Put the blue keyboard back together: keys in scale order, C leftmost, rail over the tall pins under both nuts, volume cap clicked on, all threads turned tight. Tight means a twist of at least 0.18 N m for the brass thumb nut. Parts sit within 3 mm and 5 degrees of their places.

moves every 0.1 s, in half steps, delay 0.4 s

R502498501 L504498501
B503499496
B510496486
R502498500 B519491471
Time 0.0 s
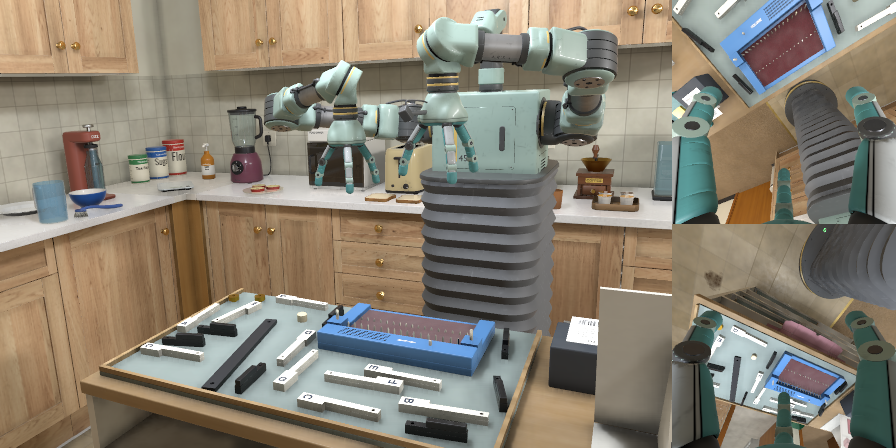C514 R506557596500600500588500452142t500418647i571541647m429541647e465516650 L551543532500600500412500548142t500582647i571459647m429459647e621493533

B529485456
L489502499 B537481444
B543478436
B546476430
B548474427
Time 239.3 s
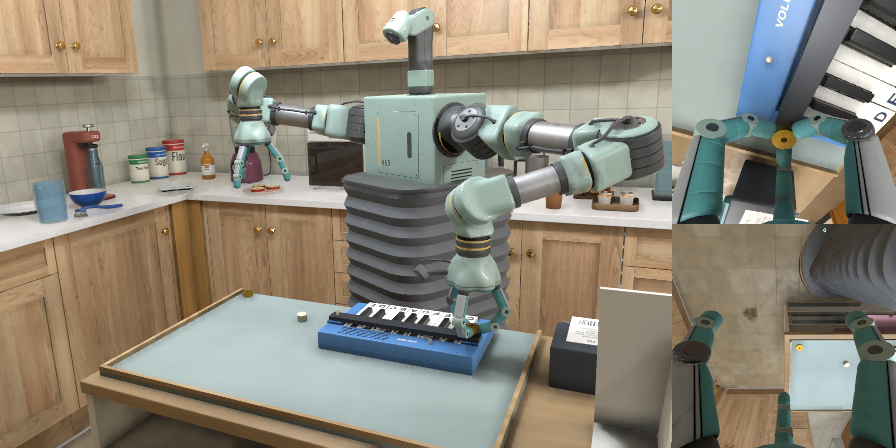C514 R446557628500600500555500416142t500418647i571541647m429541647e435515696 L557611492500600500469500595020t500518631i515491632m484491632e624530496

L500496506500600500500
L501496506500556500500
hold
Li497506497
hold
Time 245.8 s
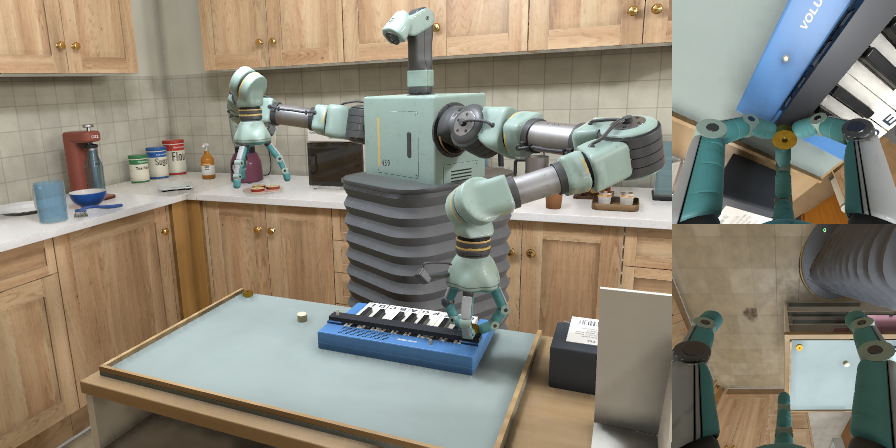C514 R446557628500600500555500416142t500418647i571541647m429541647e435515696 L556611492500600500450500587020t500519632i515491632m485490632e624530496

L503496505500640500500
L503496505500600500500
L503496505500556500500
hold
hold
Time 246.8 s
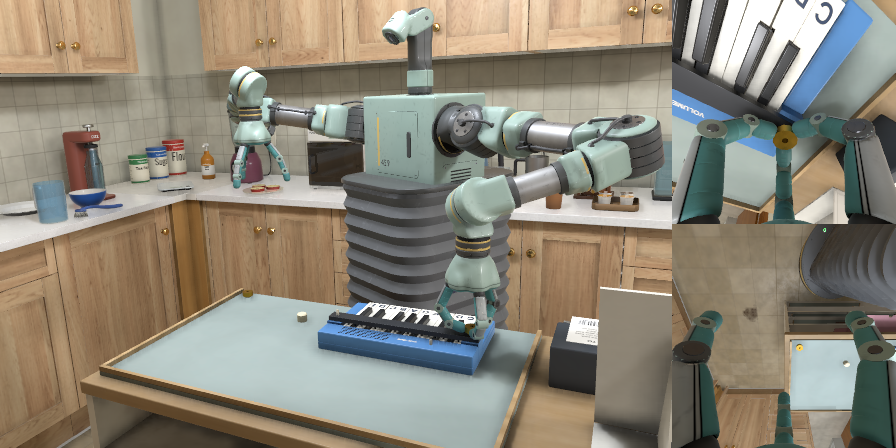C514 R446557628500600500555500416142t500418647i571541647m429541647e435515696 L556611492499600500583500556020t500519632i514491631m484491632e624530496

L503496505500406500500t500503500i502499500m498499500
L503496503500372500500t500503500i503499500m497499500
L503496503500358500500i503499500m498500499
L502496501500354500500m498500499
L502498501500354500500
L502498501500352500500
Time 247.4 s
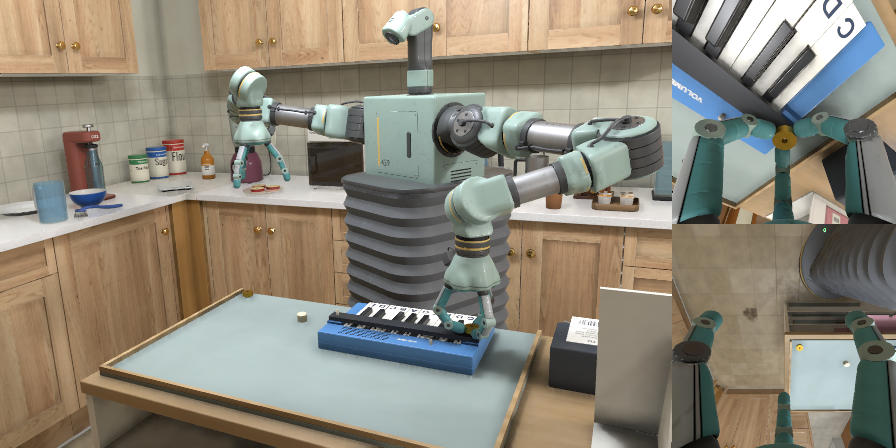C514 R446557628500600500555500416142t500418647i571541647m429541647e435515696 L556611493500600500562500578025t500521632i516490632m482488633e624530496

L500498502500354500500
L500496502500352500500
L500498502500354500500i500499500
L502498501500352500500
L502498501500354500500i501500500
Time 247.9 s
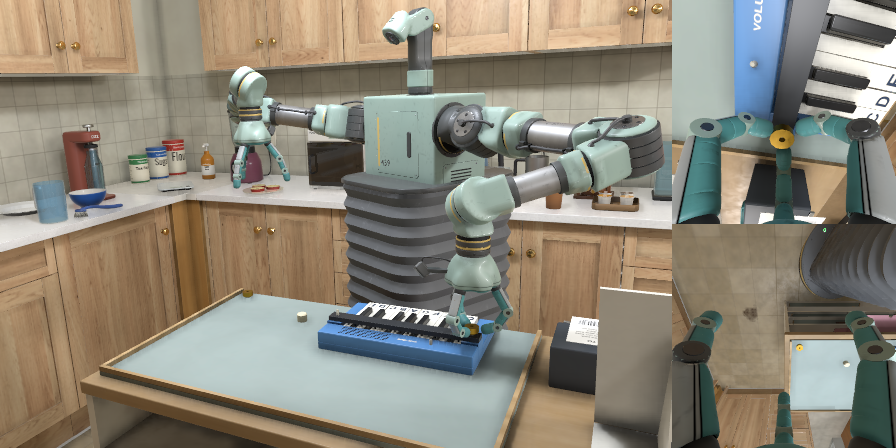C514 R446557628500600500555500416142t500418647i571541647m429541647e435515696 L557611493500600500465500594029t500523632i518489632m480488632e624530496

L503496503500352500500
L501496504500354500500
L501496504500354500500t500501500
L500498502500354500500
L500498502500352500500
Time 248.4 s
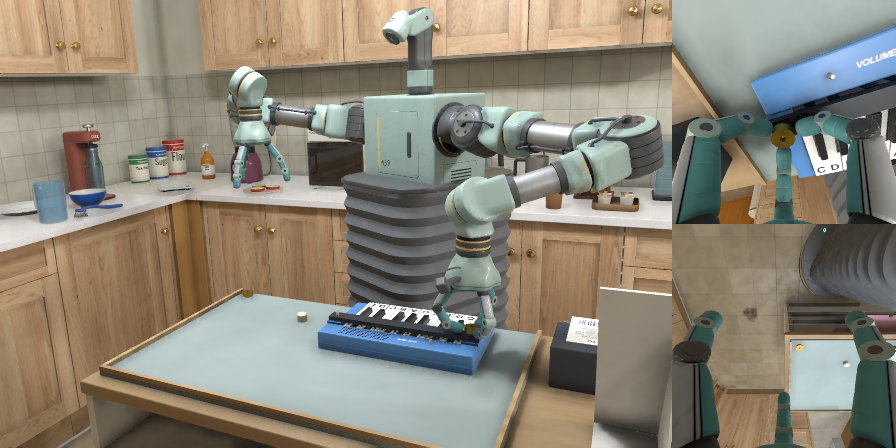C514 R446557628500600500555500416142t500418647i571541647m429541647e435515696 L557611493500600500402500518029t500523632i519488632m480488632e624530496

L502498501500352500500
L502498501500352500500i501499501
L502496501500354500500
L500496502500354500500
L500496502500354500500
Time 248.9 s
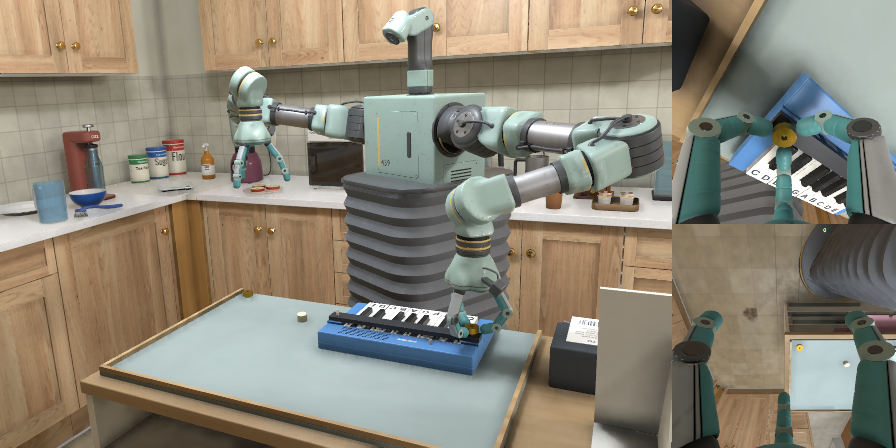C514 R446557628500600500555500416142t500418647i571541647m429541647e435515696 L556611493500600500435500424030t500524632i519489632m480488632e624530496

L500498502500354500500
L501498504500352500500
L503498503500352500500
L503498503502352500500t500496501i496503500m503502501
L502498501502354500500t500495501m504502501
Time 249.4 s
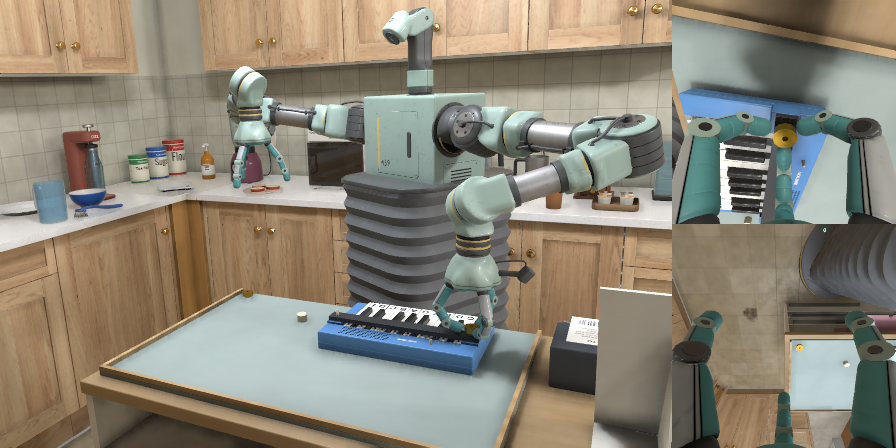C514 R446557628500600500555500416142t500418647i571541647m429541647e435515696 L556610493499600500532500405031t500524632i520488633m480488632e624530496

L500498502500362500500t500495500i495503499m504502500
L500498502500400500500t500500499i498501499m501501499
L503498503500452500500t500499498i497502498m503503497
L503498503500524500500t500497497i495503496m506505496
L505498503500584500500
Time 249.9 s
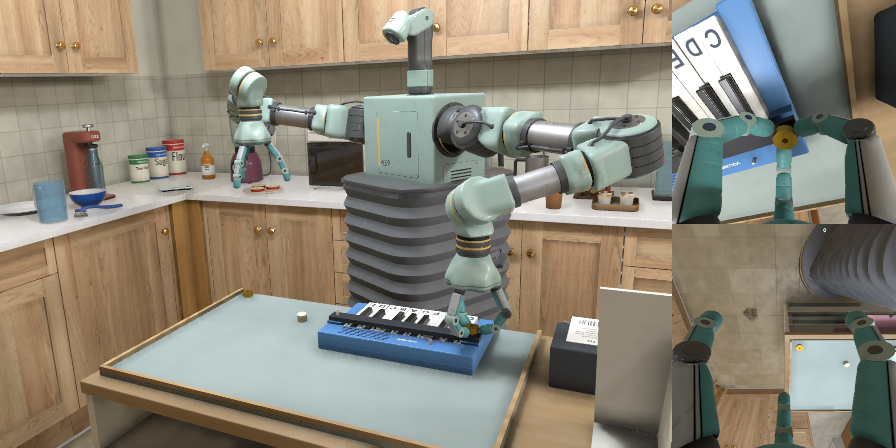C514 R446557628500600500555500416142t500418647i571541647m429541647e435515696 L557611493500600500598500479024t500520633i517490633m482489633e624530496

L503498503500624500500t500496498i495503497
L503496503500642500500i495504497m506504496
L502496501498648500500t500496499
L502496501498648500500
L502496501498648500500
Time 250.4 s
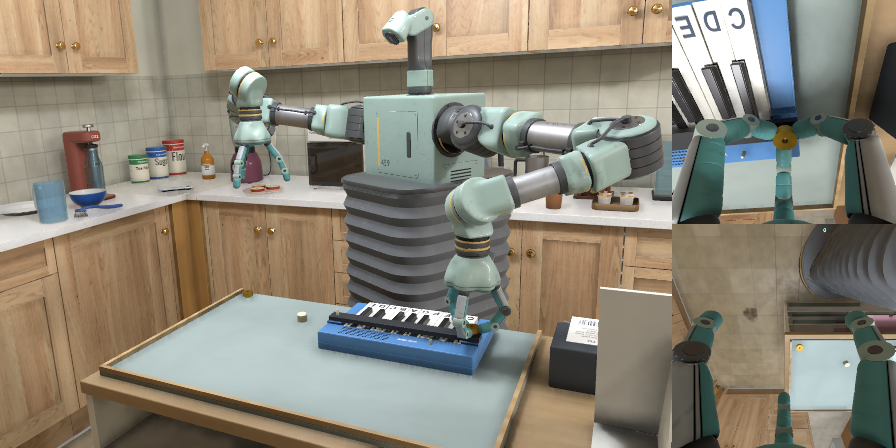C514 R445557628500600500555500416142t500418647i571541647m429541647e435515696 L556611493500600500599500485020t500519631i514491631m484490632e624530496

L502496501500648500500
L500496502500648500500i496504497
L500496502500648500500
L500496502500648500500
L501496504500648500500
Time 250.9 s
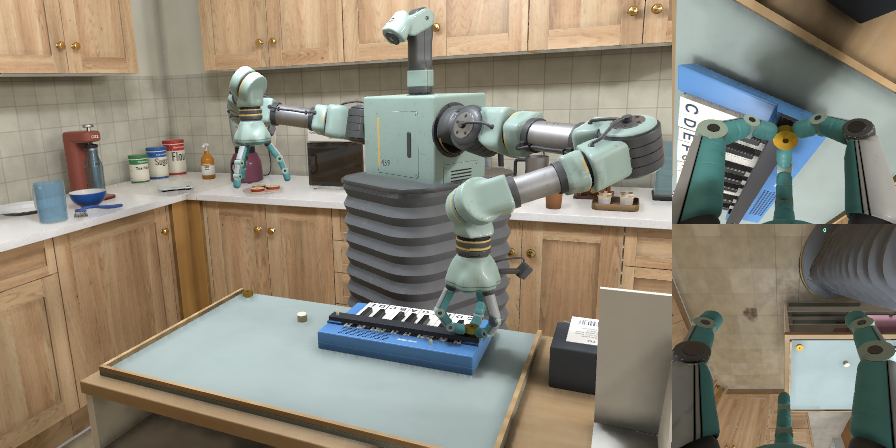C514 R446557628500600500555500416142t500418647i571541647m429541647e435515696 L557611493500600500538500407020t500519632i514491631m483491632e624530496

L501496504500646500500
L499496504500646500500
L499496504500646500500
L499496504500648500500
L501496506500648500500
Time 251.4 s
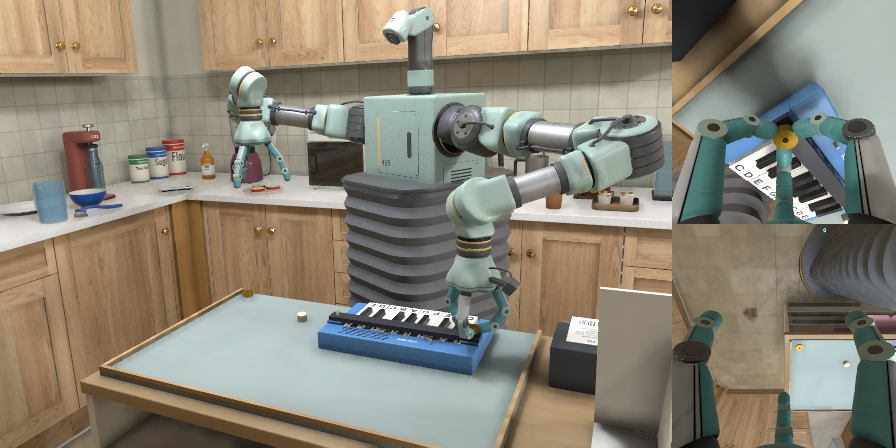C514 R446557628500600500555500416142t500418647i571541647m429541647e435515696 L557611492500600500439500421020t500519632i514492631m484491632e624530496

L501496506500648500500
L501496506500648500500i495505496m506503497
L501496506500648500500
L501496506500648500500
L501496506500648500500
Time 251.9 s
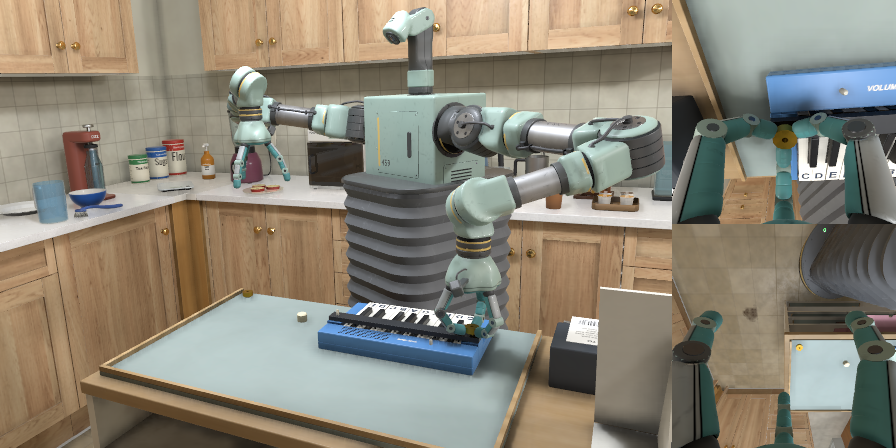C514 R446557628500600500555500416142t500418647i571541647m429541647e435515696 L557611492500600500401500512020t500519632i515491631m484491632e624530496

L502496508500646500500
L502496508500646500500
L504496507500648500500
L503496505500648500500
L503496505500648500500
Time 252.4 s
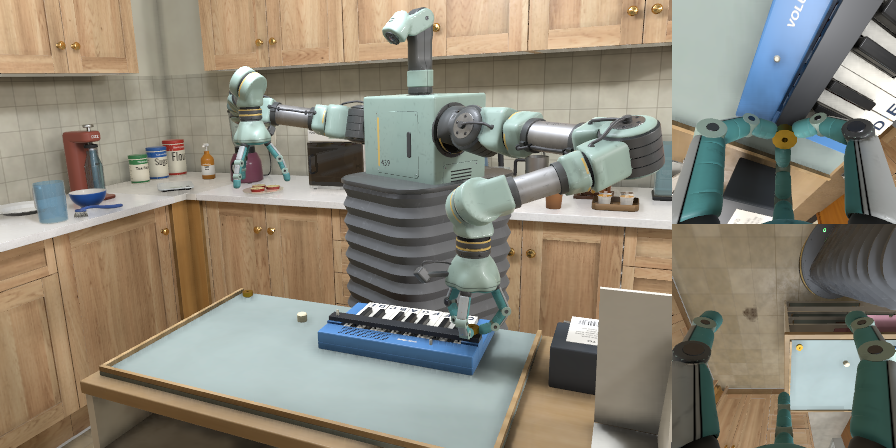C514 R446557628500600500555500416142t500418647i571541647m429541647e435515696 L556611492500600500460500592020t500519632i515492631m485490632e624530496

L503496505500640500500
L503496505500600500500
L503496505500556500500
hold
hold
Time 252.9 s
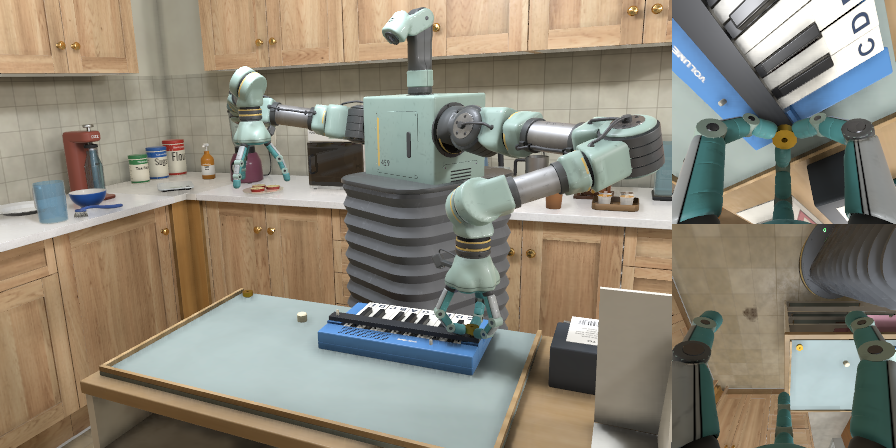C514 R445557628500600500555500416142t500418647i571541647m429541647e435515696 L556611492500600500558500581020t500518632i515492631m485490632e624530496

hold
Lm505505496
Lt500498499i497503498m502502498
Lt500499500i499500500m501500500
L505496505500472500500t500502500i501499500m499499500
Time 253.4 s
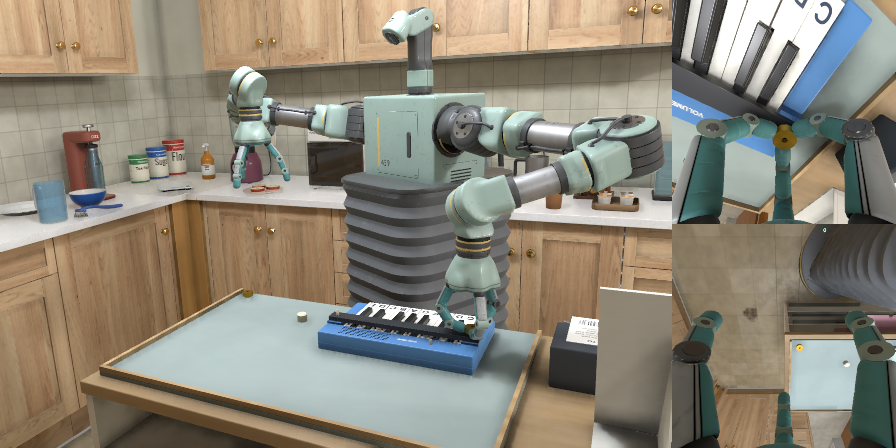C514 R446557628500600500555500416142t500418647i571541647m429541647e435515696 L556611492500600500583500556020t500518632i515492631m484490632e624530496

L505496503500428500500t500503500i503499500m498499500
L503498503500386500500t500504500i503499500m497499500
L503498503500364500500t500503500
L500498502500356500500
L500496502500354500500
L502496501500354500500i500500499m500500499
L502496501500354500500i501500499
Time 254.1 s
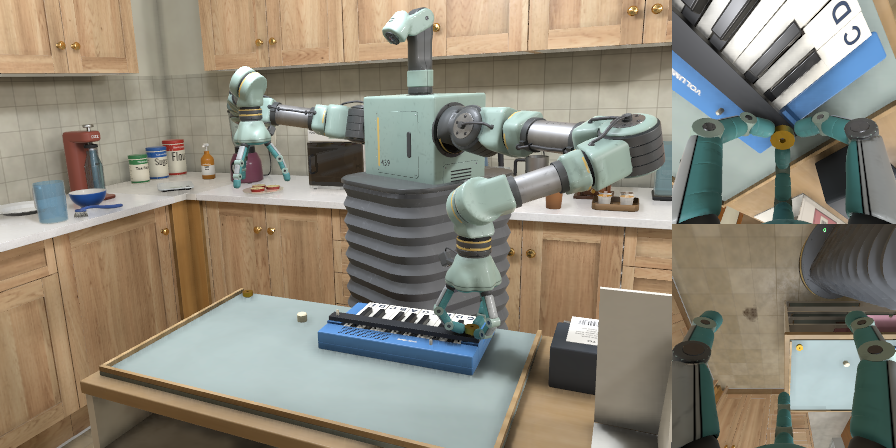C514 R446557628500600500555500416142t500418647i571541647m429541647e435515696 L557611493500600500554500584027t500522632i518490632m482488633e624530496

L502498501500354500500i501499500m499500500
L500498502500352500500
L500498502500352500500
L500498502500352500500
L502498501500354500500i501500501m500501500
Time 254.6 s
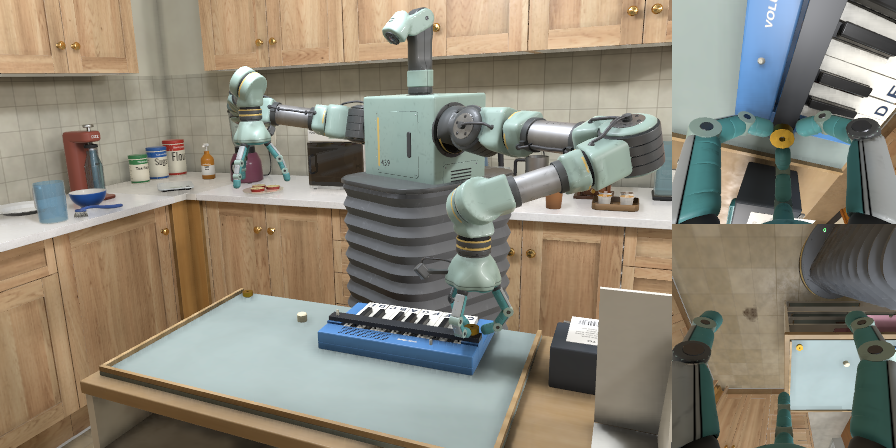C514 R446557628500600500555500416142t500418647i571541647m429541647e435515696 L557611493500600500456500590029t500523632i519490632m481488632e624530496

L503498503500354500500
L503496503500354500500
L501496504500352500500
L500496502500352500500
L500498502500354500500
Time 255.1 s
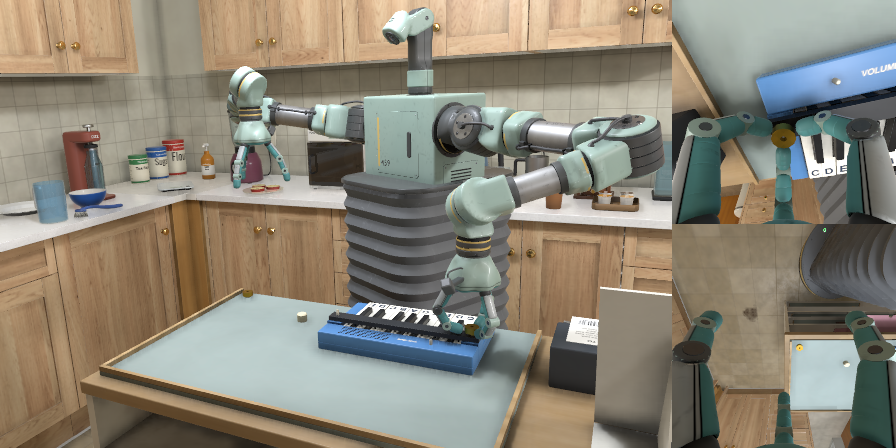C514 R446557628500600500555500416142t500418647i571541647m429541647e435515696 L557611493500600500400500508030t500523632i520489632m480488633e624530496

L502498501500354500500
L502498501500354500500
L502496501500352500500
L500496502500352500500
L500496502500354500500
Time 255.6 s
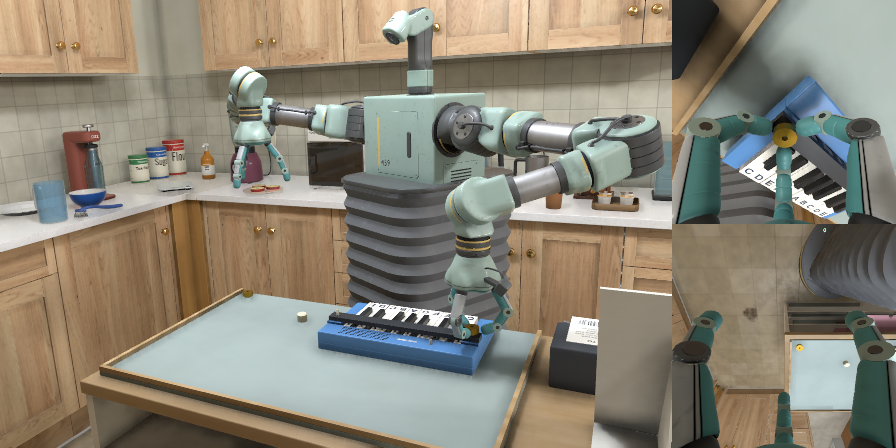C514 R446557628500600500555500416142t500418647i571541647m429541647e435515696 L557611493500600500443500418030t500523632i520489633m480488633e624530496

L501498504500354500500
L503498503500354500500
L503498503500352500500
L502498501500352500500t500495501i495502500m504503500
L500498502500354500500
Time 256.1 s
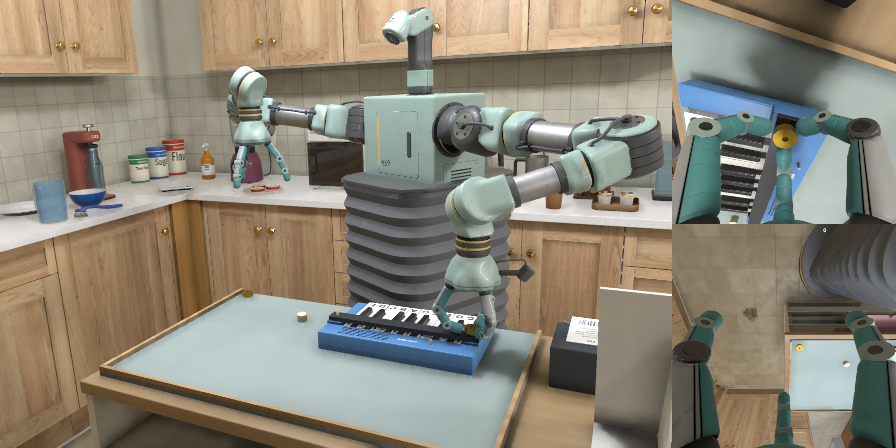C514 R446557628500600500555500416142t500418647i571541647m429541647e435515696 L557611493500600500541500409030t500523632i520489633m480488633e624530496

L500498502500378500500m504503500
L502498501500422500500t500501499i499501499m502501499
L503498503500488500500t500499497i497502497m504503496
L503498503500558500500t500498497
L503498503500610500500m504504496
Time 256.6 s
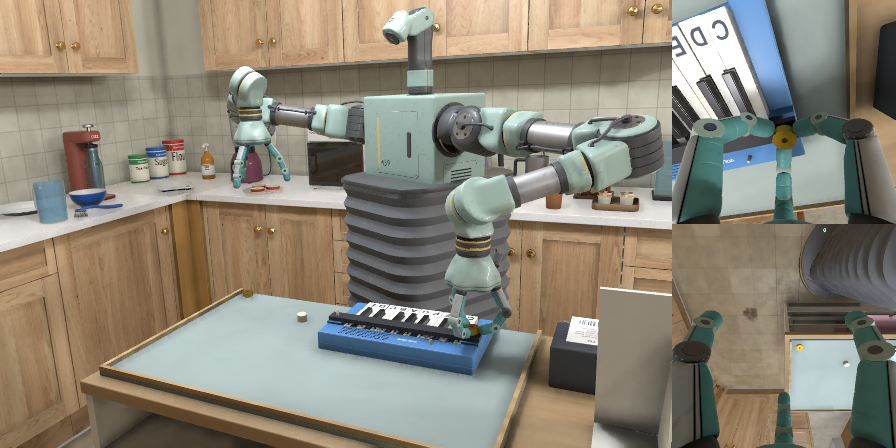C514 R446557628500600500555500416142t500418647i571541647m429541647e435515696 L557611493500600500599500489023t500519633i517490633m482489633e624530496

L503498503500636500500i497503497m505503497
L503496503500646500500t500498499i496504497m506502497
L503496503498646500500t500497499
L503496503499648502500
L503496503500648502500
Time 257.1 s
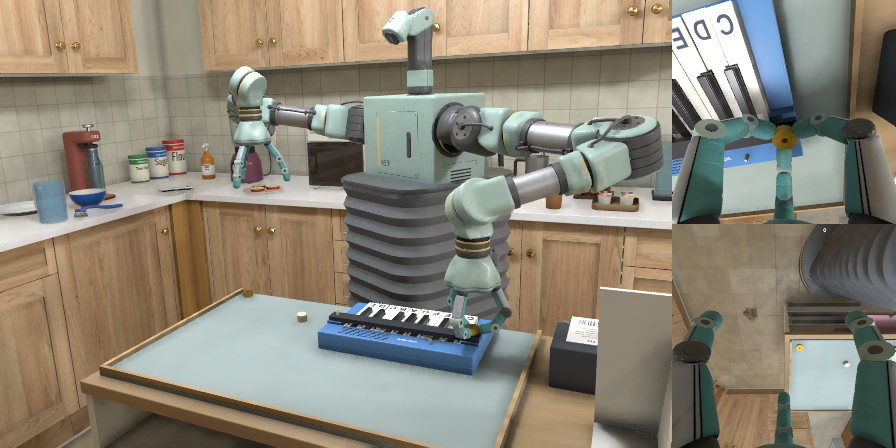C514 R445557628500600500555500416142t500418647i571541647m429541647e435515696 L556611492500600500597500475021t500519631i515490631m483491632e624530496

L503496503500648500500i497503498
L502496501500646500500m506502497
L500496502498646500500
L501496504498646500500
L501496504498648500500
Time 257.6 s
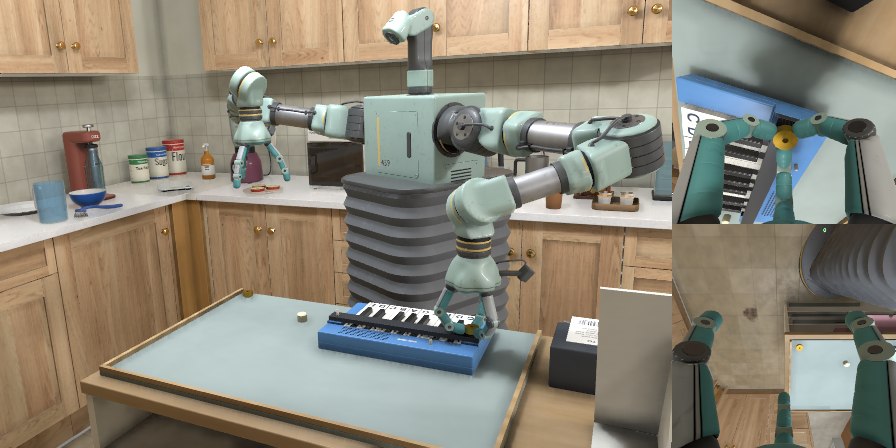C514 R446557628500600500555500416142t500418647i571541647m429541647e435515696 L557611493500600500527500404020t500519631i514491631m484491632e624530496

L501496504500648500500
L501496504500648500500
L501496504500648500500
L501496504500648500500
L501496504500648500500
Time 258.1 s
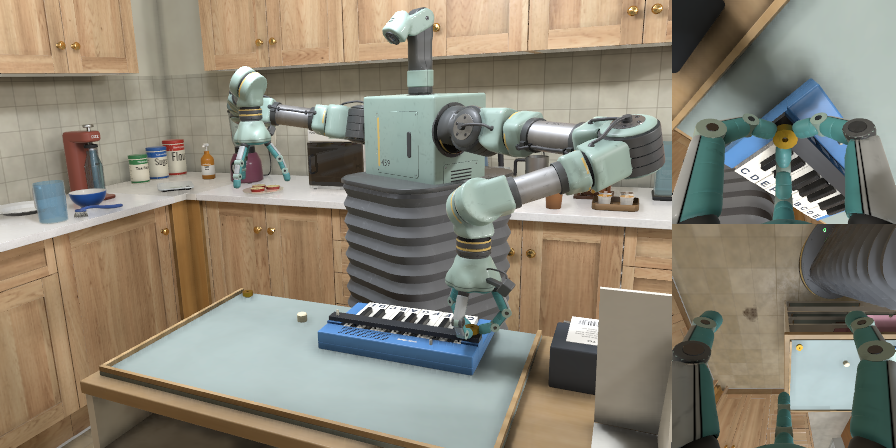C514 R446557628500600500555500416142t500418647i571541647m429541647e435515696 L557611492500600500431500427020t500519631i515491631m485490631e624530496

L501496504500648500500
L501496504498646500500
L501496504498646500500t500497498i496504497m503502498
L501496506500648500500
L501496506500648500500
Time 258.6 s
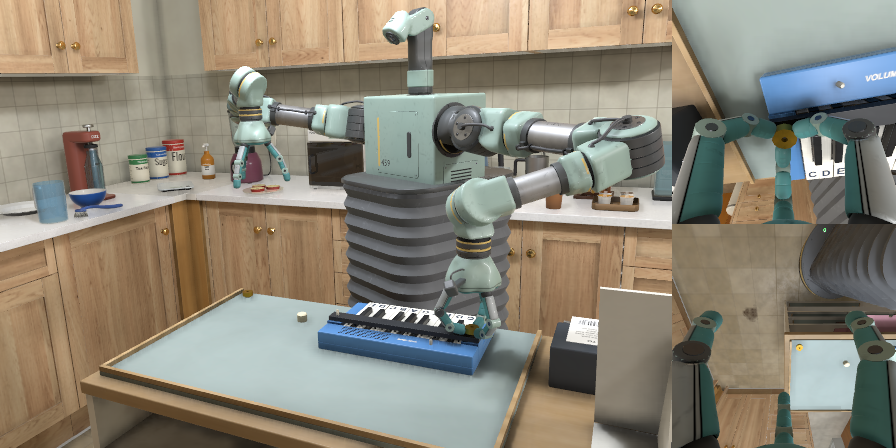C514 R446557628500600500555500416142t500418647i571541647m429541647e435515696 L557611492500600500403500522020t500519631i516491631m485490631e624530496

L501496506500648500500
L501496506500648500500
L501496506500648500500
L501496506500648500500
L503496505500646500500
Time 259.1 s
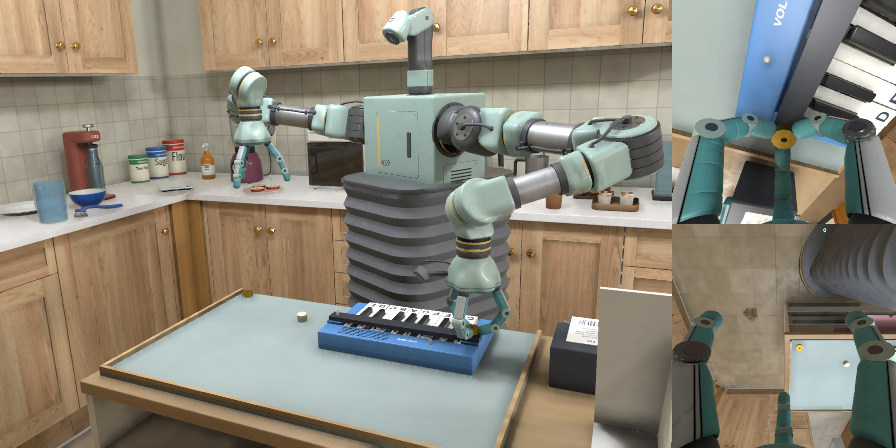C514 R446557628500600500555500416142t500418647i571541647m429541647e435515696 L557611492500600500470500595020t500518631i516491631m485490631e624530496

L503496505500622500500
L503496505500578500500
hold
hold
hold
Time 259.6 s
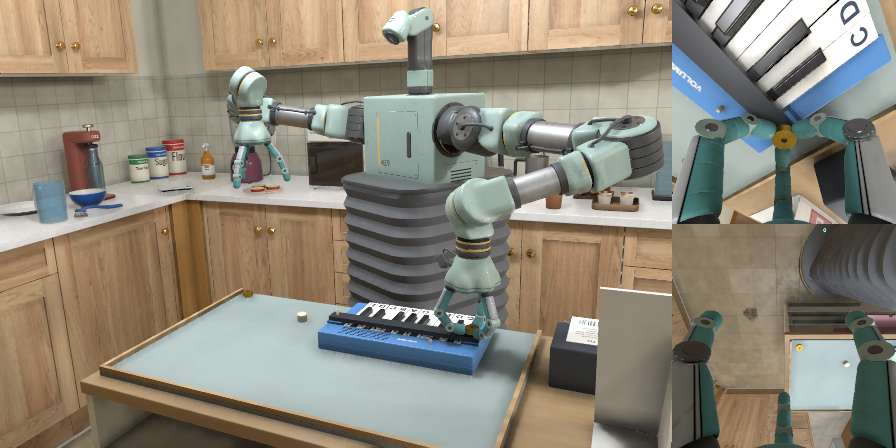C514 R446557628500600500555500416142t500418647i571541647m429541647e435515696 L556611492500600500567500575020t500518631i515491631m485489632e624530496

hold
Lt500498499i497503497
L503496505500490500500t500499499i499501499m501501499
L503496505500452500500t500501500i501500500m499500500
L503496503500406500500t500502500i502499500m498499500
L503496503500372500500t500503500i503499500m498499500
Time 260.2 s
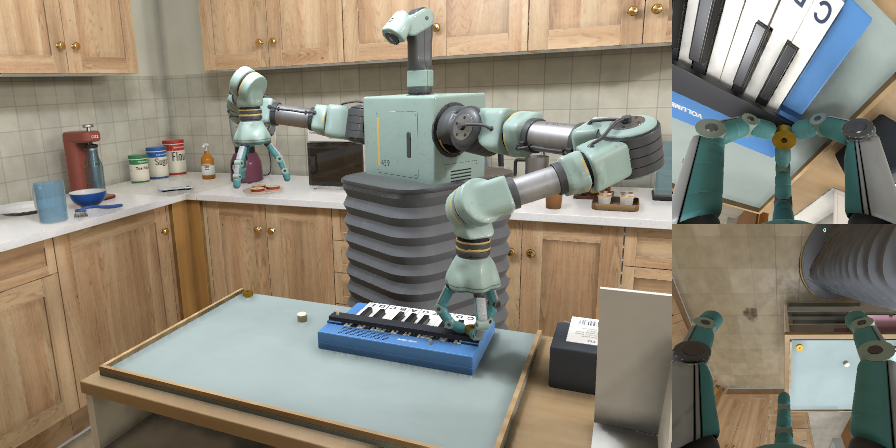C514 R446557628500600500555500416142t500418647i571541647m429541647e435515696 L556611492500600500583500556020t500518631i515491631m484489632e624530496

L503496503500356500500
L502496501500354500500m499500500
L502496501500354500500
L502498501500354500500
L500498502500352500500t500501500
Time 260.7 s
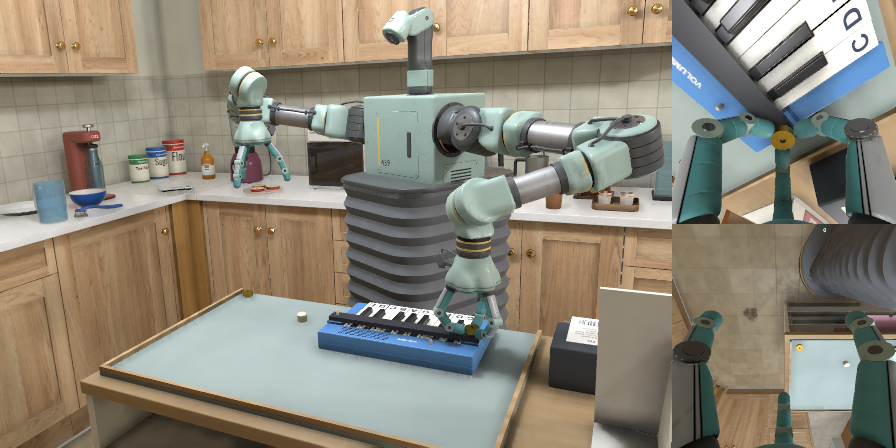C514 R446557628500600500555500416142t500418647i571541647m429541647e435515696 L557611493500600500546500589026t500521631i518490632m482488632e624530496

L500498502500352500500m499500500
L500498502500352500500i500499500
L502496501500354500500t500500501
L502496501500354500500t500501501m499500500
L502496501500354500500t500501501i501500501
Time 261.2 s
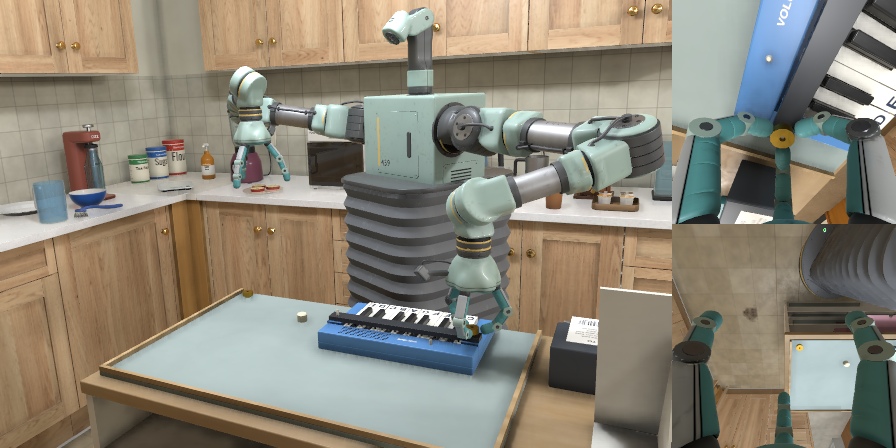C514 R446557628500600500555500416142t500418647i571541647m429541647e435515696 L557611493500600500447500585028t500522631i519489632m482488632e624530496

L501498504500352500500t500501501
L501498504500352500500
L501498504500354500500
L502496501500354500500
L502496501500354500500
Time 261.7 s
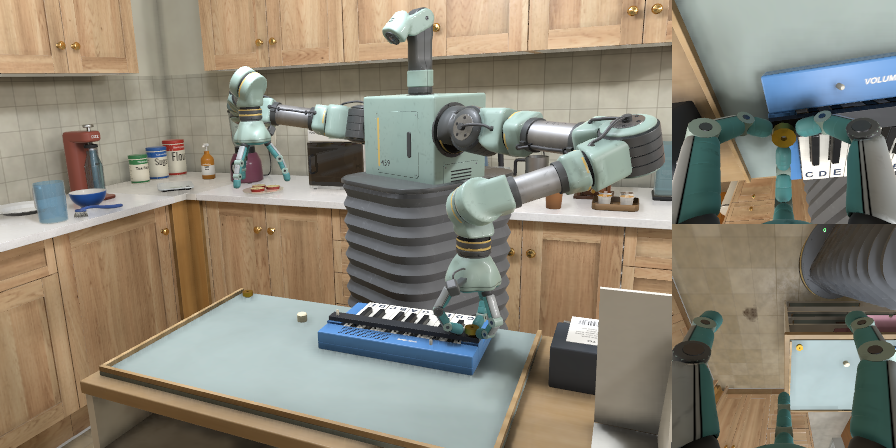C514 R446557628500600500555500416142t500418647i571541647m429541647e435515696 L557611493500600500400500498029t500523632i519488632m480488632e624530496

L502496501500352500500
L502498501500352500500
L502498501500352500500
L500498502500354500500
L501498504500354500500
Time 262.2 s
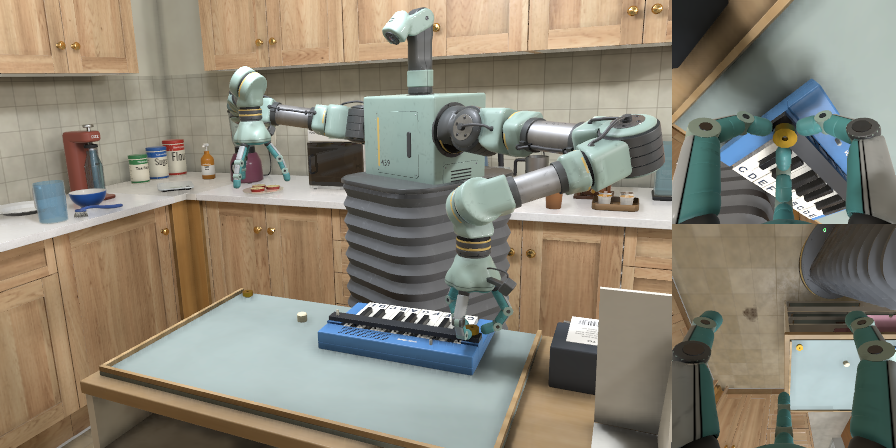C514 R446557628500600500555500416142t500418647i571541647m429541647e435515696 L557611493500600500451500413030t500524633i520489632m480488632e624530496

L501498504500354500500
L503498503500354500500
L502496501500354500500t500495500i496502500m503502500
L502496501500352500500m503503500
L500496502500360500500t500495500i496502500m503503500
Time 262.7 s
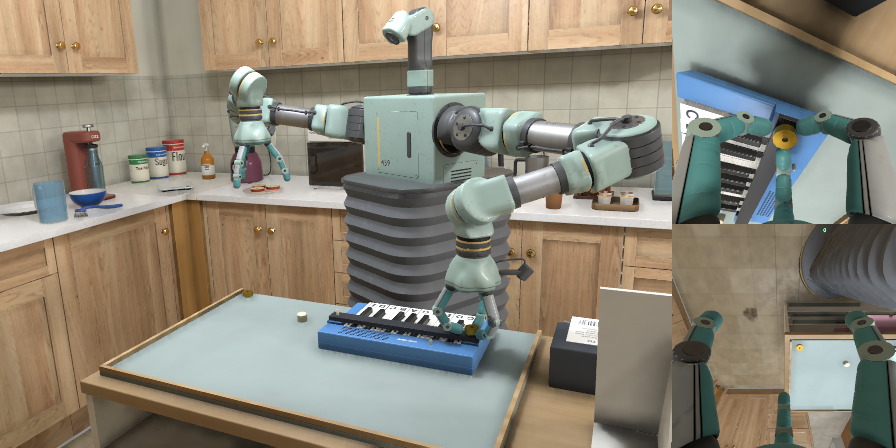C514 R446557628500600500555500416142t500418647i571541647m429541647e435515696 L557611493500600500550500414030t500524633i520489632m480488632e624530496

L500498502500398502500t500496500i496502500m504503500
L500500502500452502500t500499499i497502498m503502498
L503500503500524500500t500495496i492505494m508505494
L503500503500584500500t500493495i490506492m510507492
L503498503500622500500
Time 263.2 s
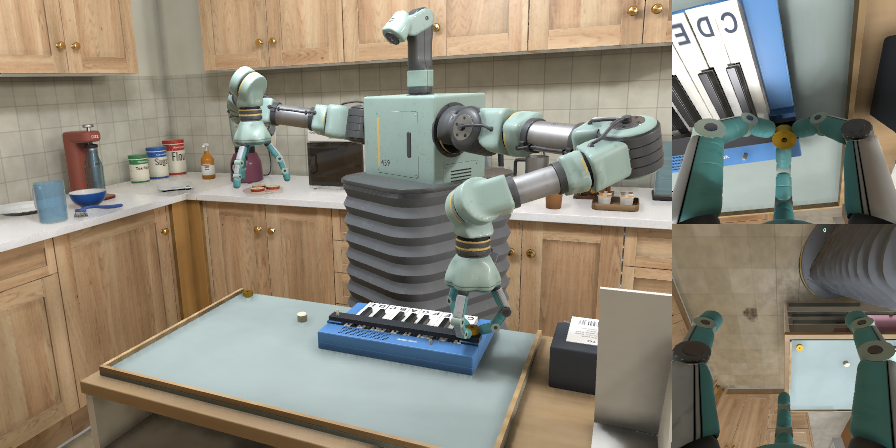C514 R446557628500600500555500416142t500418647i571541647m429541647e435515696 L557611493500600500600500497023t500519633i516490633m482489633e624530496

L503496503500638500500t500493496i490507493m511507493
L503496503498644500500i492506494m511506494
L502496501498644500500t500492495i491507493m512506492
L500496502500644500500t500491494i490508492m514507491
L500496502500644500500i489509491
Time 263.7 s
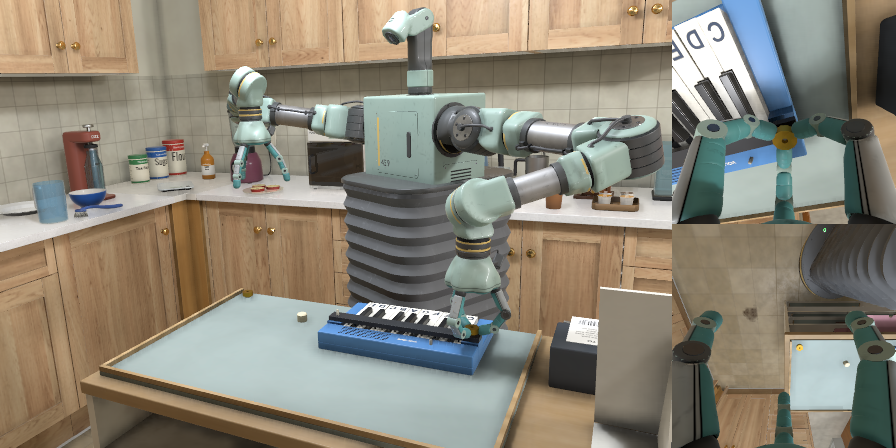C514 R445557628500600500555500416142t500418647i571541647m429541647e435515696 L557611493500600500594500466019t500518631i514491631m483491631e624530496

L501496504500644500500
L501496504498644500500
L501496504498644500500
L501496504500644500500
L501496504500644500500
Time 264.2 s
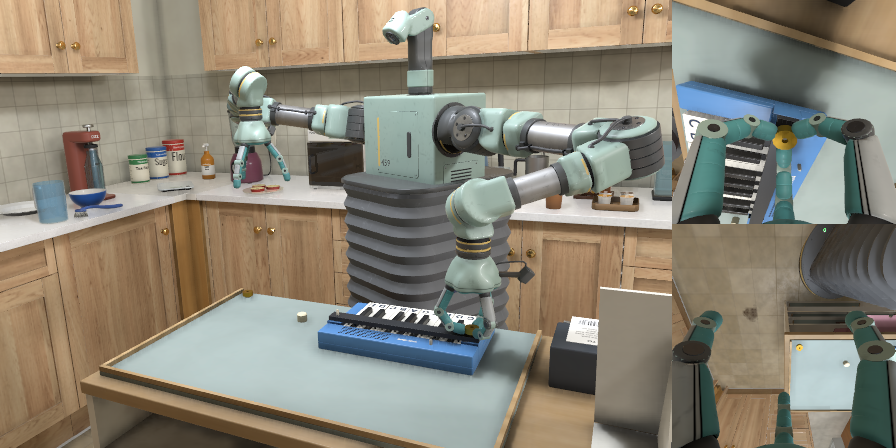C514 R446557628500600500555500416142t500418647i571541647m429541647e435515696 L557611492500600500521500402019t500518631i514491631m484491631e624530496

L501496504500644500500
L501496504500644500500
L501496504500644500500
L501496504500644500500
L501496506500644500500
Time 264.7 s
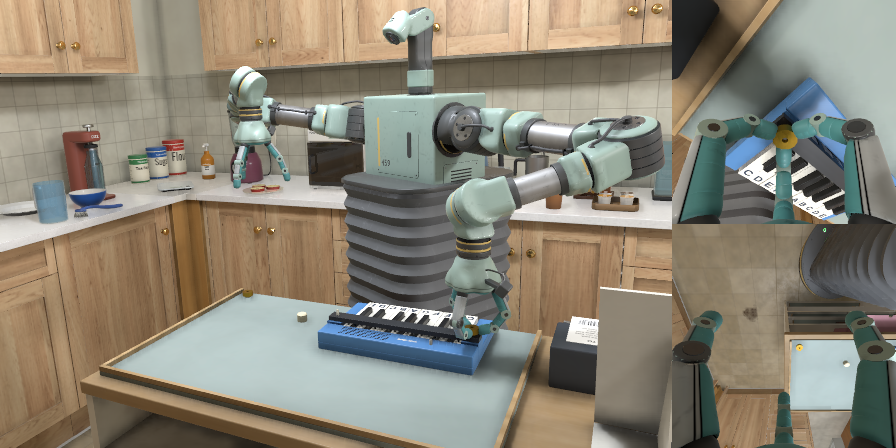C514 R446557628500600500555500416142t500418647i571541647m429541647e435515696 L557611492500600500428500431018t500518631i514492631m485491631e624530496

L501496506500644500500
L501496506500644500500
L501496506500644500500
L501494506500644500500
L501494506500646500500i490510492
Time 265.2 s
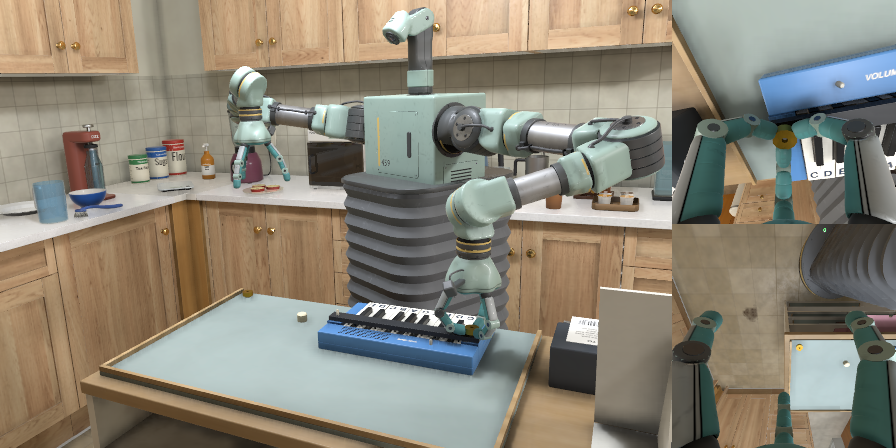C514 R446557628500600500555500416142t500418647i571541647m429541647e435515696 L557611492500600500403500524018t500518631i514492631m485491631e624530496

L502496508500638500500
L501496506500600500500
L503496505500556500500i492514492m514503492
hold
Li494517492m516501492
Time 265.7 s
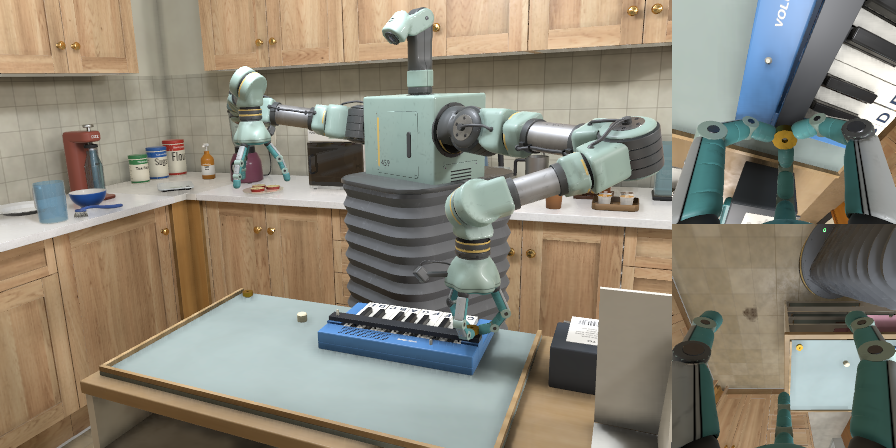C514 R446557628500600500555500416142t500418647i571541647m429541647e435515696 L556611492500600500469500595019t500518631i512489631m483493631e624531496

hold
hold
L503496503500536500500i491511492m516500491
L503496503500570500500
L503496503500600500500
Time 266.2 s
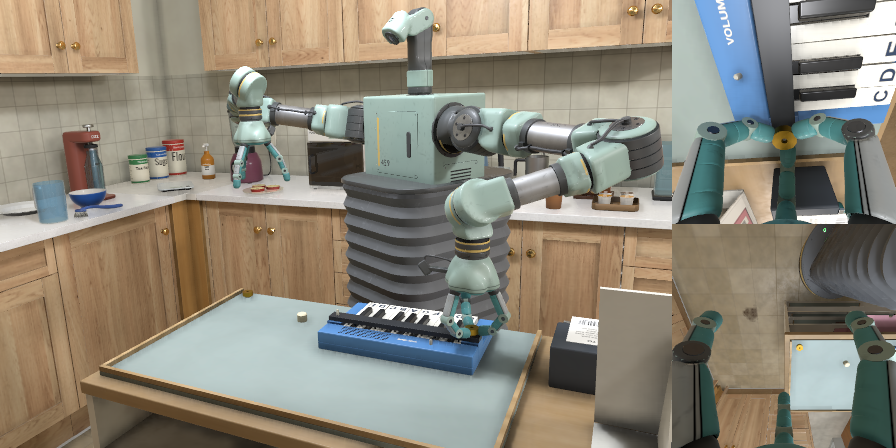C514 R446557628500600500555500416142t500418647i571541647m429541647e435515696 L556611492500600500503500600019t500518631i514490631m482495631e624531496

L503496503499604502500t500493496m516498492
L503496503498578500500
L501496504500544500500i492515492m516495493
L501496504
L501496504500506500500t500494496i494517491m516493493
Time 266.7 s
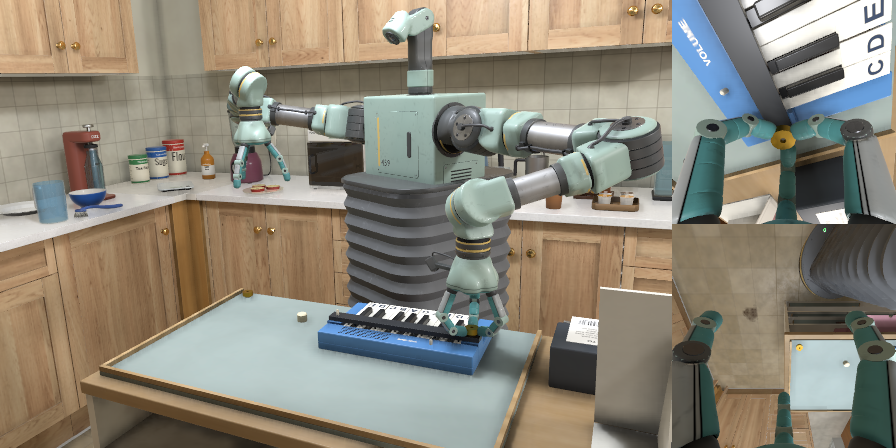C514 R446557628500600500555500416142t500418647i571541647m429541647e435515696 L557611492500600500538500592018t500516630i515490632m483496630e624531496

Lt500495497m516492494
Lm515492494
Li494517492
Lt500497498i495507496m507498497
Lt500500499i499500500m500501500
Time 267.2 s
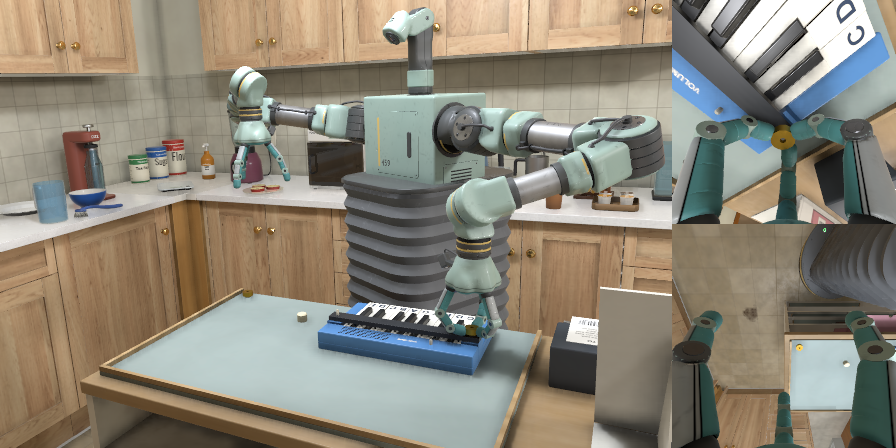C514 R446557628500600500555500416142t500418647i571541647m429541647e435515696 L557611492500600500560500580018t500516631i514488632m483497630e624530496

Lt500502500i501500500m499499500
L500496502t500503500i503500500m498498500
Lt500504500i504500500m498497500
Lt500505500i505500500m497495500
L499480504t500502500i503500500m499495500
L494452510
